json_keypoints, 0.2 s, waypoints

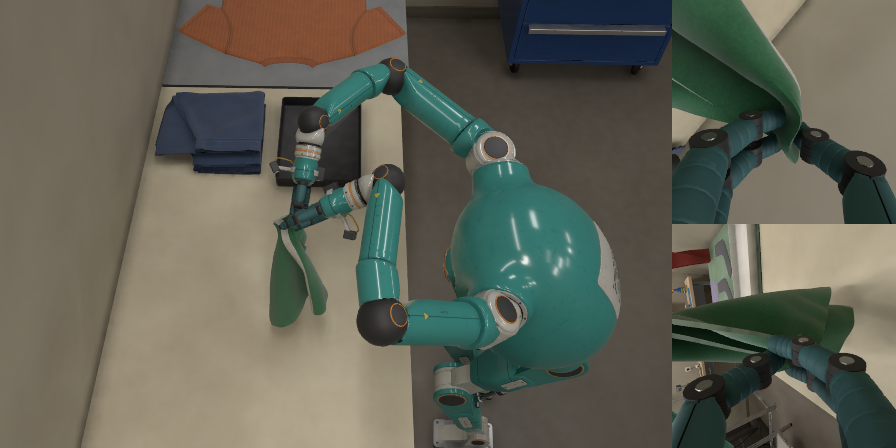R 538 39 256, 5 82 -57, 10 -58 -81, 0, tips 0 -7 144, 12 -4 143, -12 7 146. L 534 126 367, 85 23 -48, 22 67 71, 1, tips 0 11 147, 12 -7 147, -12 -7 147. Base. Camera 306 1023 1651, 8 -58 -81, -99 -14 0
{"right": {"points": [532.0, -59.2, 324.6, 537.2, 44.7, 263.9, 539.2, 33.2, 247.6], "thumb": [0.0, -6.6, 144.0], "index": [11.5, -4.3, 143.3], "middle": [-11.5, 7.5, 146.3]}, "left": {"points": [432.0, 99.0, 424.1, 536.3, 133.3, 374.5, 531.7, 119.2, 359.6], "thumb": [0.0, 11.3, 146.7], "index": [11.5, -6.5, 146.7], "middle": [-11.5, -7.2, 146.8]}, "base": [0.0, 0.0, 0.000]}

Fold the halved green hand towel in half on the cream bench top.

{"right": {"points": [532.2, -58.9, 324.6, 536.3, 51.3, 272.8, 540.5, 27.1, 238.7], "thumb": [0.0, -27.6, 145.0], "index": [11.5, 25.7, 146.3], "middle": [-11.5, 26.5, 146.3]}, "left": {"points": [431.8, 98.9, 424.4, 536.0, 132.9, 374.6, 531.6, 119.6, 360.4], "thumb": [0.0, -7.2, 138.0], "index": [11.5, 5.9, 141.4], "middle": [-11.5, 4.6, 141.5]}}
